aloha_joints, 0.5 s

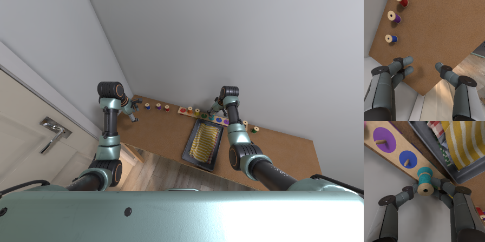R joints 32 0 69 6 -89 -117, 629 -216 75, 20 10 -97, -46 89 0, 22, tips 0 -19 145, 12 20 146, -12 19 146. L joints 21 8 103 13 -111 18, 544 263 173, 22 -6 -97, -95 -25 -20, 44, tips 0 31 146, 12 -30 146, -12 -30 147. Torso joints 763. Base. Head 0 56. Camera 125 0 732, 56 0 -83, 0 -100 0
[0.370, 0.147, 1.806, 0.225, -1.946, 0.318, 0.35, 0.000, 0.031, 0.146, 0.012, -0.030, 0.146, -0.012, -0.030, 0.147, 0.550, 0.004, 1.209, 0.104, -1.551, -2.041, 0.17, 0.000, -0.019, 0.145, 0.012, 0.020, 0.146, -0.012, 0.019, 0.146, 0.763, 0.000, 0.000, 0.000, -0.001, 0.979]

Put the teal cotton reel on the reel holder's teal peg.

[0.370, 0.147, 1.806, 0.225, -1.946, 0.318, 0.35, 0.000, 0.032, 0.146, 0.012, -0.030, 0.146, -0.012, -0.030, 0.147, 0.548, 0.004, 1.171, 0.103, -1.511, -2.045, 0.05, 0.000, -0.009, 0.141, 0.012, 0.012, 0.144, -0.012, 0.010, 0.143, 0.763, 0.000, 0.000, 0.000, -0.002, 0.979]
